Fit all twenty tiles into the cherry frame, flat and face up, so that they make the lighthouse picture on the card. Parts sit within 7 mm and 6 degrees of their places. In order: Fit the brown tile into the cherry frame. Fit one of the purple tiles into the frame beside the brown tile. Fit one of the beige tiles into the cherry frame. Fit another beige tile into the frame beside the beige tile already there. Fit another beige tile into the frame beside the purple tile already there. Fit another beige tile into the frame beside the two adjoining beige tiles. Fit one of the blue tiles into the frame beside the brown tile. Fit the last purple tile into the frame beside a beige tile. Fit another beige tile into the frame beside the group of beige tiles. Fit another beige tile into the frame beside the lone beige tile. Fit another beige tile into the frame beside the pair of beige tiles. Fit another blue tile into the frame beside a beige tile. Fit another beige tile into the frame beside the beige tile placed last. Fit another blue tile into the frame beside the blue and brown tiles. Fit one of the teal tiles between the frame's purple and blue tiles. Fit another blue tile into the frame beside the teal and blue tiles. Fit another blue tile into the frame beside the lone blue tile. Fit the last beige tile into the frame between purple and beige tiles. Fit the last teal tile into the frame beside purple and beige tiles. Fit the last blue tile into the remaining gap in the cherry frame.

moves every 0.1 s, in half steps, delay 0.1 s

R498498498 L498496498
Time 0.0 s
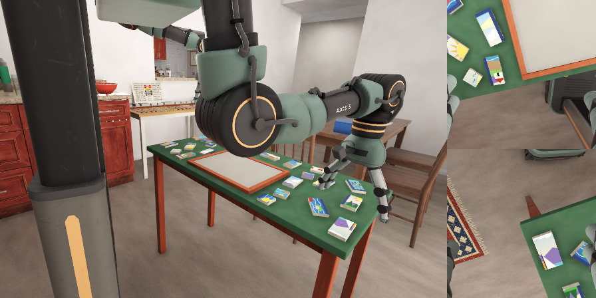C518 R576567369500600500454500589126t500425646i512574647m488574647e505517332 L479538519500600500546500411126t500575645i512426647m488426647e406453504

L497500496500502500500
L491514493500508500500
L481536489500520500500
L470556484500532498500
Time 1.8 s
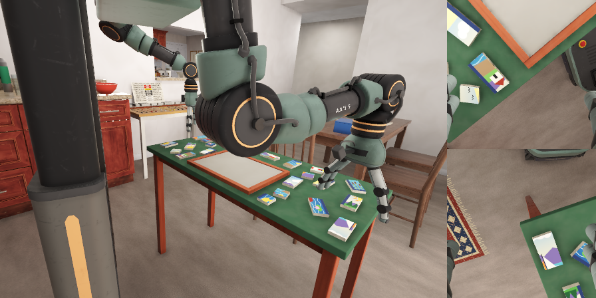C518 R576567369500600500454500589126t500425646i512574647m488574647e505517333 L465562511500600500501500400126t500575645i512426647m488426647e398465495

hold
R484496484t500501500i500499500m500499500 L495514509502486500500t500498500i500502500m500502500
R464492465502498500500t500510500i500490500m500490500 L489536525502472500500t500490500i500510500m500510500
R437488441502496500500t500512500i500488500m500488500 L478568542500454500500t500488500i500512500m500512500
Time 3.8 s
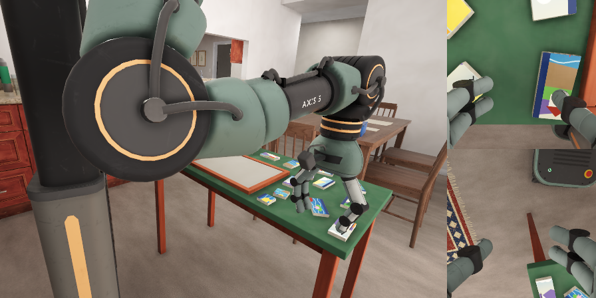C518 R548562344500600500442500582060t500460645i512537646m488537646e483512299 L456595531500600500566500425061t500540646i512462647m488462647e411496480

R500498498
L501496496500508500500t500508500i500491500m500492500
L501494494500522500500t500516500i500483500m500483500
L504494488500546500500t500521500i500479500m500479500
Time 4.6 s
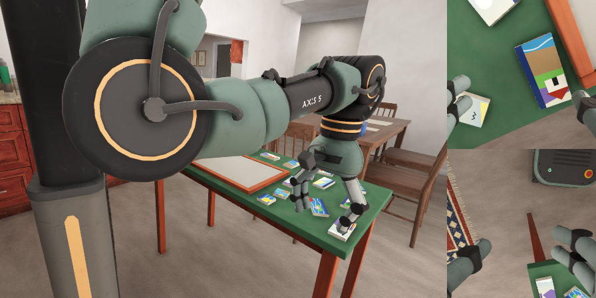C518 R548562344500600500442500582062t500460646i512539646m488539646e483512299 L459594527500600500504500400105t500562646i512439647m488440647e409496478

L511498479500590500500m500499500
L511500479500590500500
L511502479500590500500
L510502483500574500500
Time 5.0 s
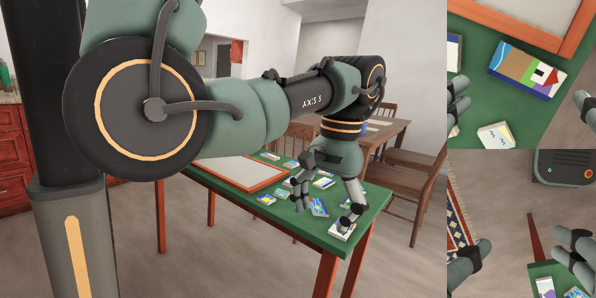C518 R548562344500600500442500582062t500460646i512539646m488539646e483512299 L461594523500600500440500420106t500562646i512439647m488439647e409498476

L507500489500550500500
L505500493500530500500
hold
L498498498500502500500
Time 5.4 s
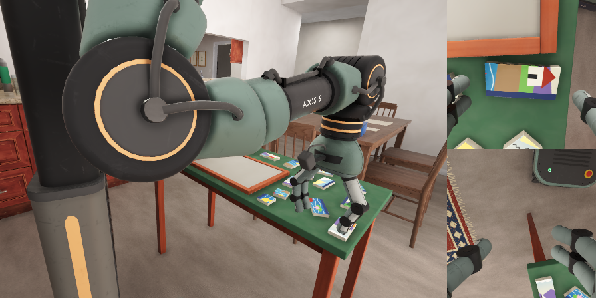C518 R548562344500600500442500582062t500460646i512539646m488539646e483512299 L463595521500600500421500438106t500563646i512439647m488439647e409498475

L498498500
hold
L500512498t500497500i500502500m500502500
L498536498t500492501i500505501m500505501
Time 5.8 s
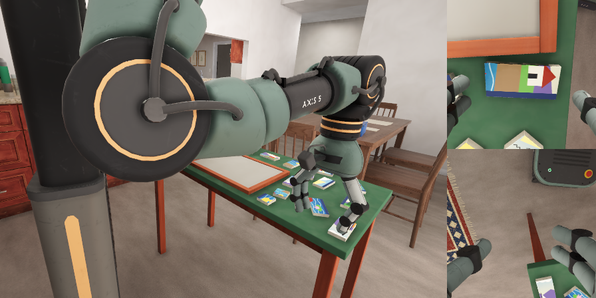C518 R548562344500600500442500582062t500460646i512539646m488539646e483512299 L462596521500600500421500438106t500562646i512440647m488439647e410499475

L498544498t500497500i500502500m500502500
L498532498t500501500i500499500
L498520498
L500512500i500499500m500499500
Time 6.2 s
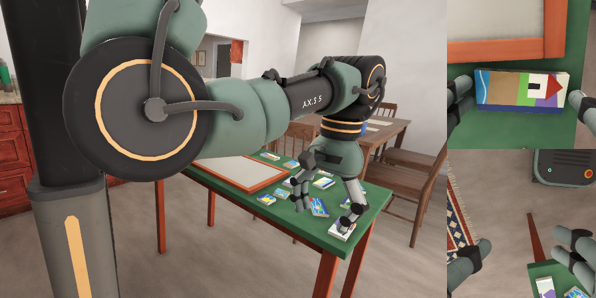C518 R548562344500600500442500582062t500460646i512539646m488539646e483512299 L462604521500600500421500438101t500560646i512441647m488441647e415503473

L498508500
hold
hold
Lm500499500
hold
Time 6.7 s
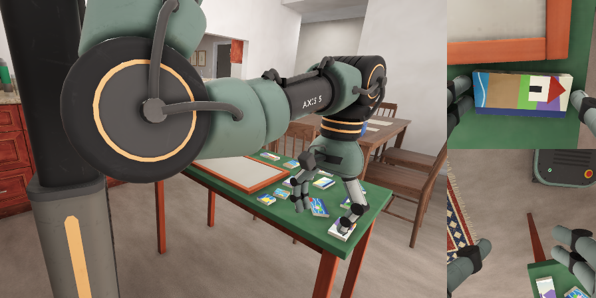C518 R548562343500600500442500582062t500460646i512539646m488539646e483512299 L462604521500600501421501438102t500560646i512441647m488441647e416503472

Lt500495500i500504500m500504500
hold
Li500505500
Lt500496500i500505500m500505500
L498502498i500505500m500505500
Lt500501500i500505500m500505500
Lt500502500i500506500m500506500
Lt500501500i500501500m500501500
Lt500495501i500503501m500503501
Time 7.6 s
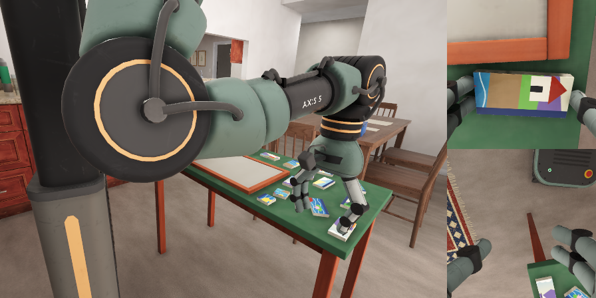C518 R548562344500600500442500582062t500460646i512539646m488539646e483512299 L463605521500600501421501438095t500559645i512446646m488446646e416503472

Lt500490501i500505501m500505501
Lt500489501i500508501m500508501
Li500509501m500509501
L498494498i500510501m500510501
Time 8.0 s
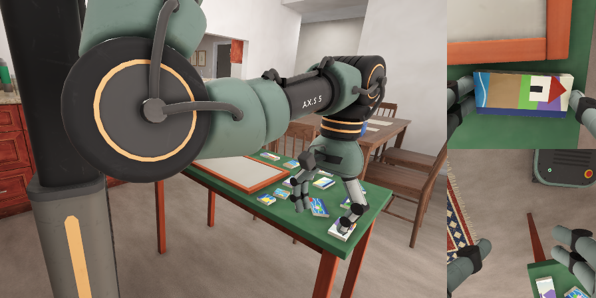C518 R548562344500600500442500582062t500460646i512539646m488539646e483512299 L462604521500600501421501438093t500556646i512446646m488446646e416503472

L498480498
L507464495500512500500t500490500i500508500
L518454484500534500500
L542450471500562500500
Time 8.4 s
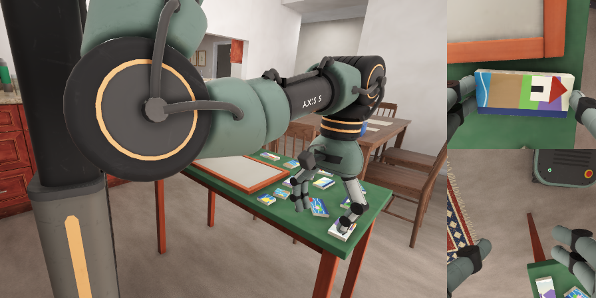C518 R548562344500600500442500582062t500460646i512539646m488539646e483512299 L463600520500600500417500444092t500557646i512448647m488447647e412501473

L564456454500584502500
L580468444500594500500
L582484442500592500500
L584496442500592500500
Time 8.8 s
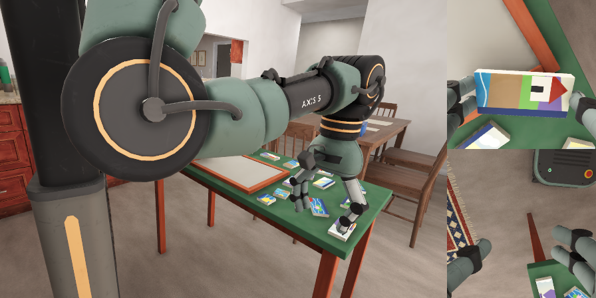C518 R548562344500600500442500582062t500460646i512539646m488539646e483512299 L477592511500600501400500502092t500557645i512447647m488447647e417506468

L584498442500588500500
L582498442500584500500
L582498442500584500500
L582498444500584500500
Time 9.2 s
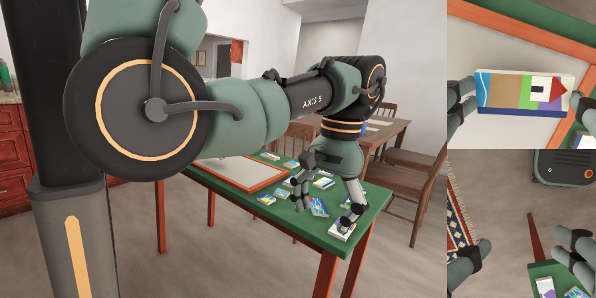C518 R548562344500600500442500582062t500460646i512539646m488539646e483512299 L496592498500600500423500563092t500557645i512447647m488447647e432514457

L582498444500584500500
L580496444500584500500
L580498444500584500500
L582498442500586500500
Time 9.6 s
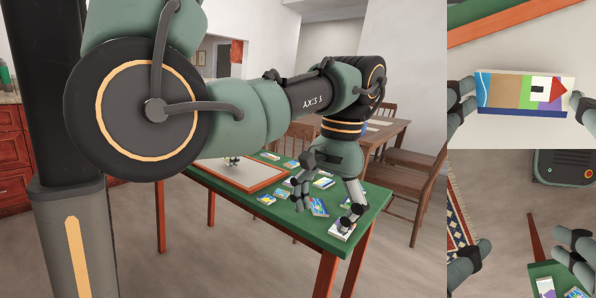C518 R548562344500600500442500582062t500460646i512539646m488539646e483512299 L514592486500600500476500597092t500557645i512447647m488447647e449516447

L580498444500586500500
L584502442500592500500
L582512442500592500500
L569518450500580498500
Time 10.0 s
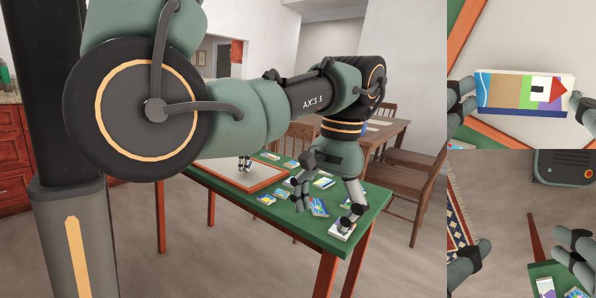C518 R548562344500600500442500582062t500460646i512539646m488539646e483512299 L532593474499600500541500591092t500557645i512447647m488447647e466514439

L545518467500554498500
L522512483500530498500
L507504495500512498500
hold
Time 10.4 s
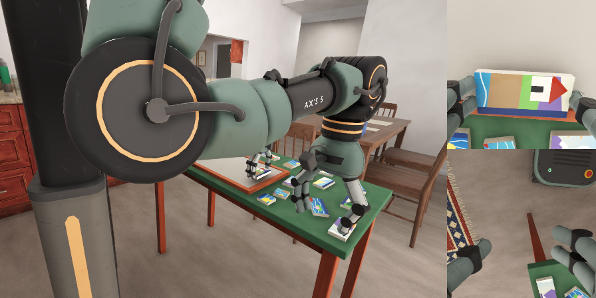C518 R548562343500600500442500582062t500460646i512539646m488539646e483512299 L541597467500600500571500571092t500557645i512447647m488447647e472511438

L498498500500500500500
hold
hold
L500496500
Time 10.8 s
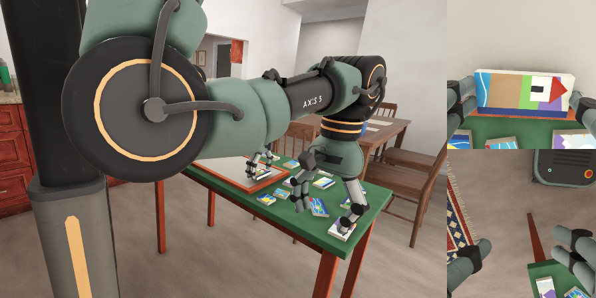C518 R548562343500600500442500582062t500460646i512539646m488539646e483512299 L541597467500600500571500570092t500557645i512447647m488447647e472511438

hold
L500496502
hold
L500498502
hold
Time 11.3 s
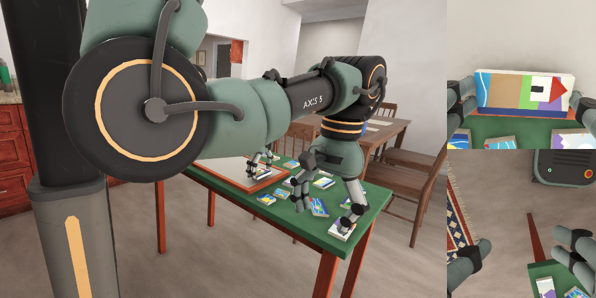C518 R548562344500600500442500582062t500460646i512539646m488539646e483512299 L542597468500600500571500570092t500557645i512447647m488447647e473511439

Lt500489501m500507500
L496498499
L494502497498500498500
L493508495496502498500
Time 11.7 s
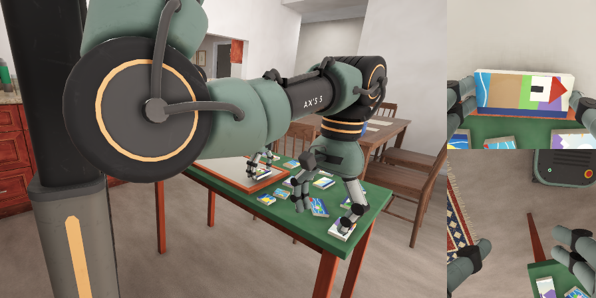C518 R548562344500600500442500582062t500460646i512539646m488539646e483512299 L542597467500600500571500570092t500557645i512447646m488447647e472511439

L492514497496502498500
L496516499
L500512500
L500506498
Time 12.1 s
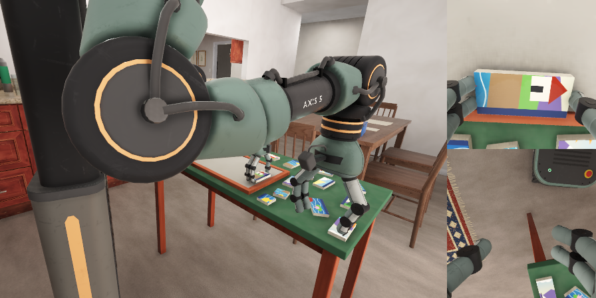C518 R548562344500600500442500582062t500460646i512539646m488539646e483512299 L541600467501600498572500570092t500556645i512447646m488447647e473511440

hold
hold
hold
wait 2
L498500500
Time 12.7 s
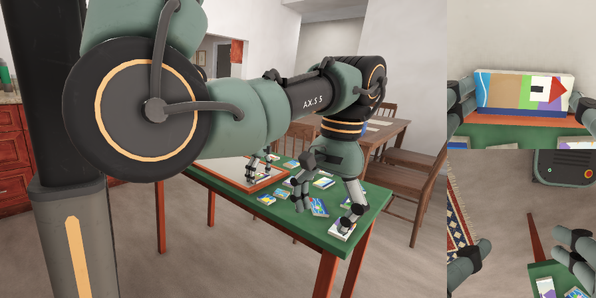C518 R548562344500600500442500582062t500460646i512539646m488539646e483512299 L541601467501600498572500570092t500556645i512447646m488447647e473511440

hold
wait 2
Lt500495500i500504500m500504500
L498500500t500499500i500500501m500500501
Lt500502500i500498500m500499500
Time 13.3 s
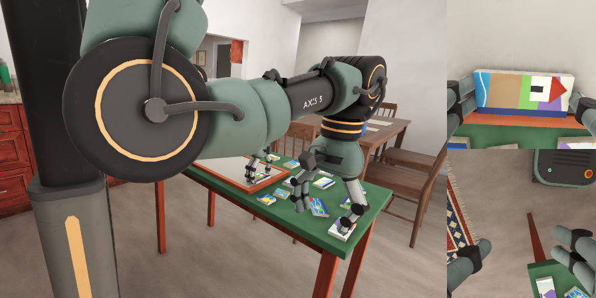C518 R548562344500600500442500582062t500460646i512539646m488539646e483512299 L541601467501600498572500570093t500557645i512446646m488446647e473511440

L498498500t500503500i500497500m500497500
L496486498t500504500i500496500m500496500
L494470499502498500500t500504500i500495500m500495500
L480458499502488500500t500502500
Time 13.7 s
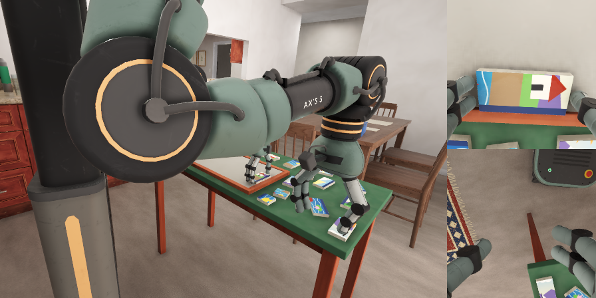C518 R548562344500600500442500582062t500460646i512539646m488539646e483512299 L541598467501600499571500570101t500561645i512443647m488442647e471512438

L460452499502476502500t500500501
L428450499502462502500t500499500
L401450499502450502500
L387444499500446502500
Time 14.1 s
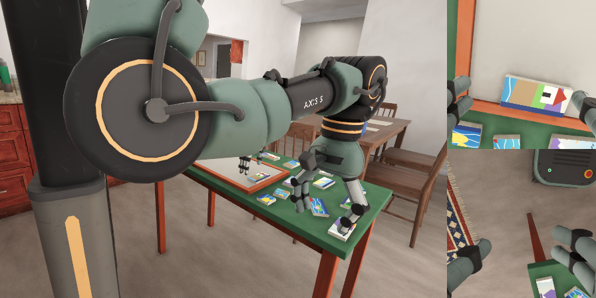C518 R548562343500600500442500582062t500460646i512539646m488539646e483512299 L527588467500600500550500586103t500561646i512441647m488441647e456517432

L387434499500446500500
L389430500500450500500
L389430500500456502500
L389432500500462502500
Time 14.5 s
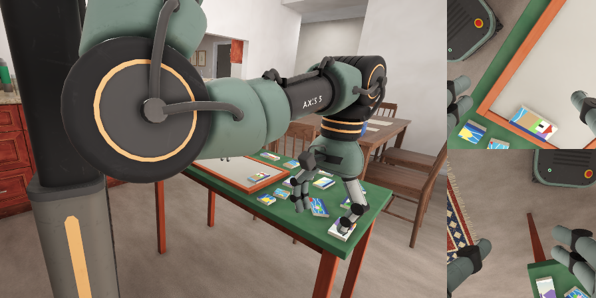C518 R548562343500600500442500582062t500460646i512539646m488539646e483512299 L503573467501600501516499599103t500561645i512441647m488441647e432518431

L397436499500472502500
L419448500498482502500
L448468499
L476486499500496500500
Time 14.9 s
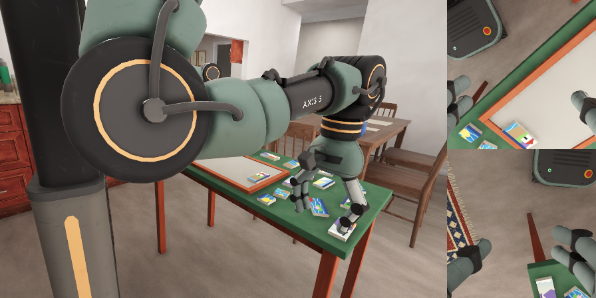C518 R548562344500600500442500582062t500460646i512539646m488539646e483512299 L486563467500600500501500600103t500561645i512441647m488441647e412513438

L494496499500498500500
hold
hold
L498498500
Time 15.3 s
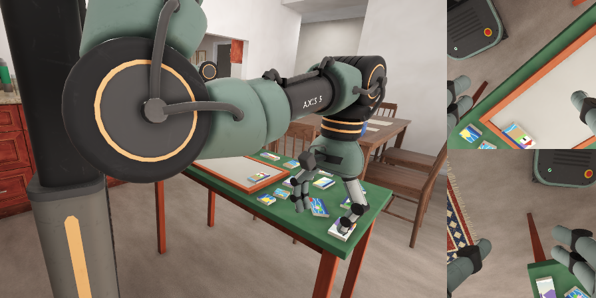C518 R548562343500600500442500582062t500460646i512539646m488539646e483512299 L485562466500600500500500600103t500561645i512441647m488441647e411512439

B504504506
B510510518
B518518531
B524524542
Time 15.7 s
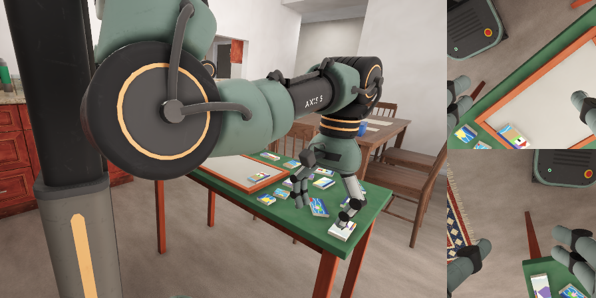C518 R551562352500600501438499579062t500460646i512539646m488539646e488512306 L482561472500600501496499600103t500561645i512441647m488441647e410512442

B531531552
B535536561
B538541568
B540543572
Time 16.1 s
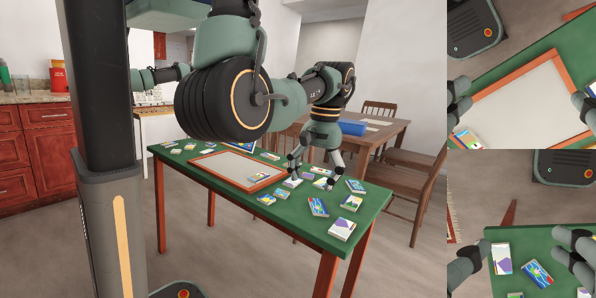C518 R559562392500600500425500567062t500460646i512539646m488539646e505512333 L469562497500600500478500598103t500561645i512441647m488441647e403512454

B543546577
B543546578
B542546577
B539542571
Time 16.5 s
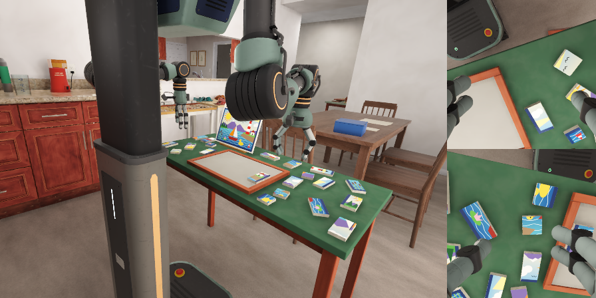C518 R557562442500600500412500547062t500460646i512539646m488539646e518512373 L446562525500600500456500590103t500561645i512441647m488441647e392512467

B536539565
B533535559
B527528548
B521521538
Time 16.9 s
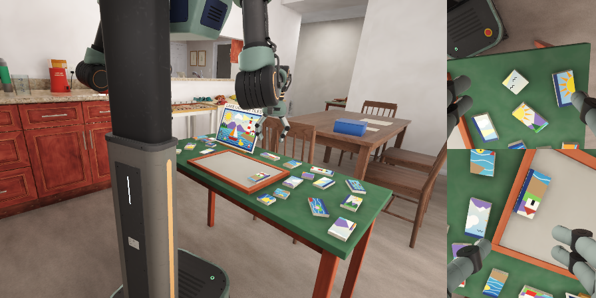C518 R547562480500600500405500531062t500460646i512539646m488539646e522512405 L423562541500600500441500581103t500561645i512441647m488441647e380512475

B515514526
B508507513
hold
hold
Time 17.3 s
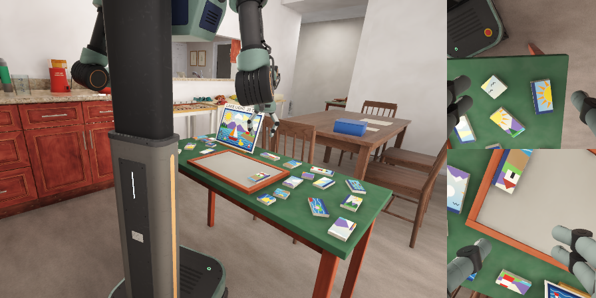C518 R544562490500600500403500526062t500460646i512539646m488539646e522512414 L417562545500600500437500577103t500561645i512441647m488441647e377512476

hold
hold
hold
hold
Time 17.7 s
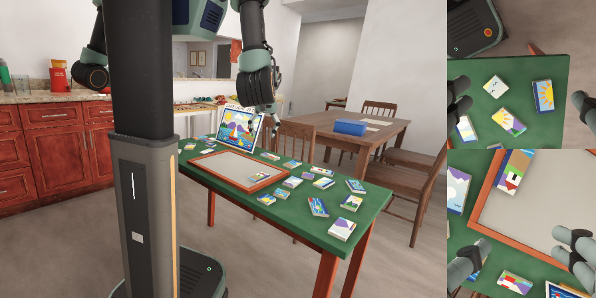C518 R544562490500600500404500526062t500460646i512539646m488539646e522512414 L417562544500600500437500578103t500561645i512441647m488441647e378512476

hold
hold
R502500500
R506510515500492500500
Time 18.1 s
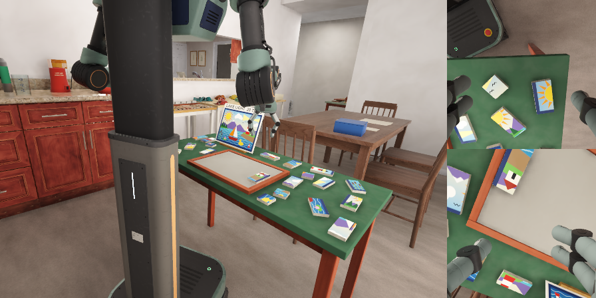C518 R544562490500600500404500526062t500460646i512539646m488539646e522512414 L418562545500600500437500578103t500561645i512441647m488441647e378512476

R513522536500482500500
R528540566500468500500
R539556588500456500500
R544562596500448498500
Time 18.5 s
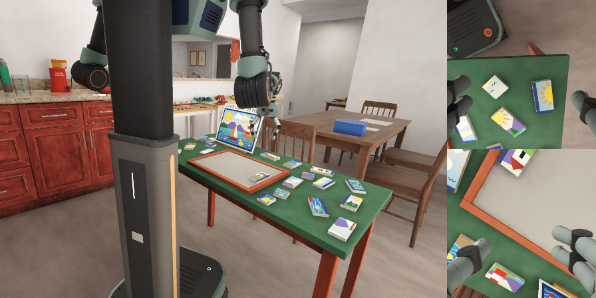C518 R550571503499600500400499504062t500460646i512539646m488539646e523516429 L417562545500600500437500578103t500561645i512441647m488441647e378512476

R542562598500446498500
R542560598502444500500
R542560596502444500500
R537554587502448498500
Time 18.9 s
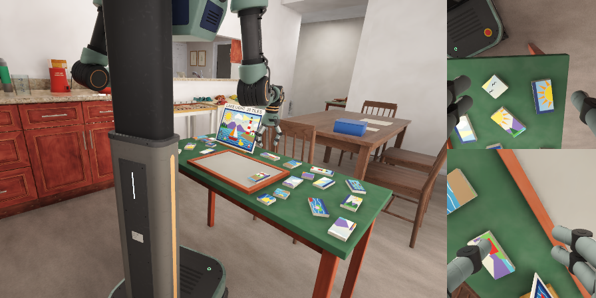C518 R559585525499600499407499463062t500460646i512539646m488539646e527516453 L418562545500600500437500578103t500561645i512441647m488441647e378512476

R534550581502450498500
R530542566502458498500
R522530549502470498500
R515518528502480498500
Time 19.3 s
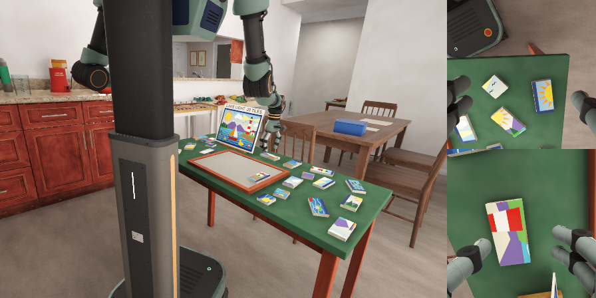C518 R566594540499600499423499437062t500460646i512539646m488539646e533510472 L418562545500600500437500578103t500561645i512441647m488441647e378512476

hold
hold
hold
hold
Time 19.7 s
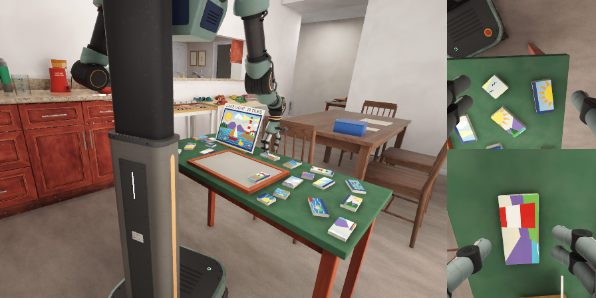C518 R567595541500600500425500433062t500460646i512539646m488539646e533509474 L417562545500600500437500578103t500561645i512441647m488441647e378512476

R500498500
R500500500t500503500i500497500m500497500
R500520502t500507499i500495500m500495500
R500542502t500502500i500498500m500498500
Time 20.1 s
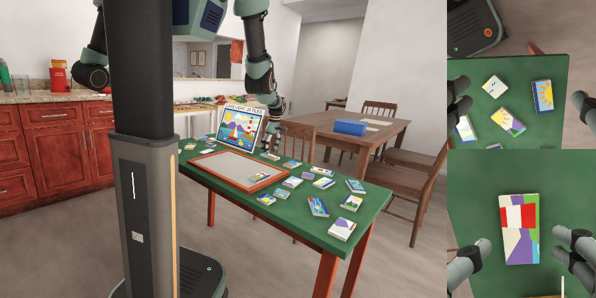C518 R567597541500600500425500434057t500462645i512537646m488537646e534509475 L417562545500600500437500578103t500561645i512441647m488441647e378512476

R500540502t500508499i500494500m500494500
R500526502500500500500t500499500i500499500m500499500
R500516500t500499500
R498510498
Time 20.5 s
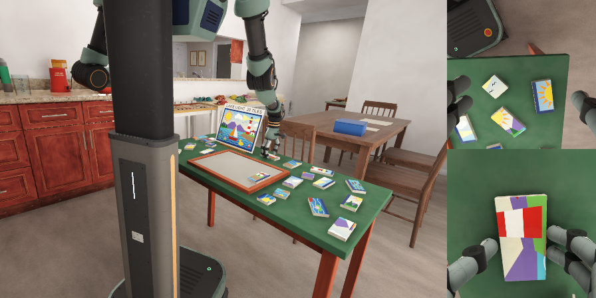C518 R567604542500600500425500434052t500465645i512534646m488534646e536505481 L418562545500600500437500578103t500561645i512441647m488441647e378512476

R499506496500500500500
hold
Ri500501501m500501501
hold
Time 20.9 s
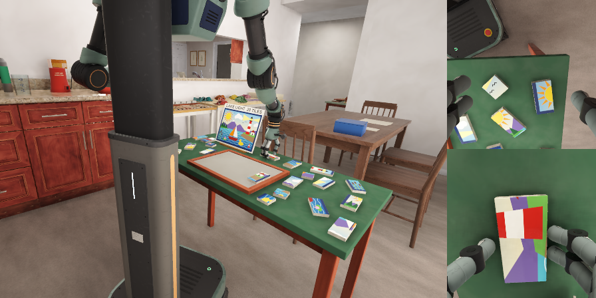C518 R567604542500600500425499433053t500464645i512535646m488534646e536505482 L417562545500600500437500578103t500561645i512441647m488441647e378512476

Rt500503501i500497501m500497501
R499504496t500505500i500495500m500495500
R499502496
R499500496t500505500i500495500m500495500
Rt500505500i500495500m500495500
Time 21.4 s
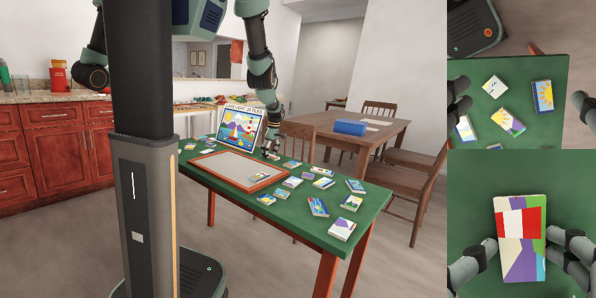C518 R567604542500600499425499433046t500468645i512531646m488531646e536505481 L417562545500600500437500578103t500561645i512441647m488441647e378512476

Rt500501500i500499500m500499500
Rt500503499i500497499m500497499
Rt500507498i500495499m500495499
Rt500509498i500494499m500494499
R498488498
R499472496t500509498i500493499m500493499
